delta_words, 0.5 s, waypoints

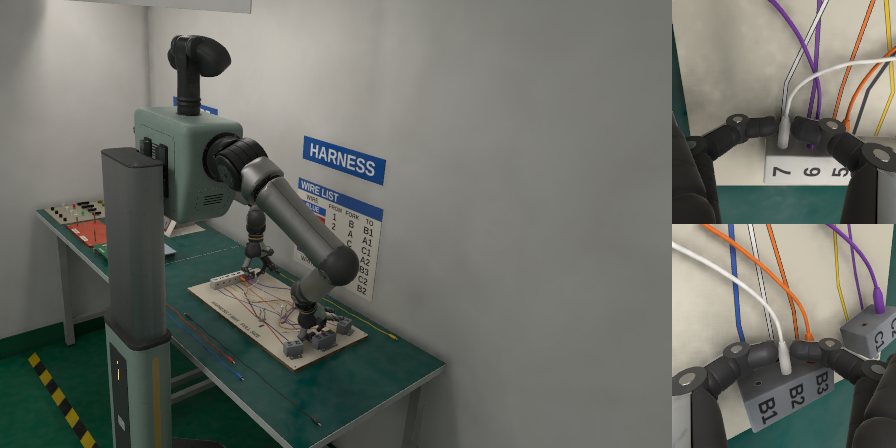R 18 944 1522, 22 87 44, 69 -46 56, 8, tips 0 -14 129, 23 95 136, 0 12 130, -23 96 135. L -238 943 1902, 5 99 -16, -70 -8 -71, 9, tips 0 14 129, 23 -98 134, 0 -12 130, -23 -100 132. Base. Camera 977, 3 34 94, 100 -9 0

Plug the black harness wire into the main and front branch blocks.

R left 3 up 35 near 33 tipnear 1 cw 1 tipright 1 open 6t500496500i500508494m500503501r500507494 L left 15 up 37 near 18 tipaway 1 tipleft 1 open 5t500502500i500496496m500498501r500498498 B499500500
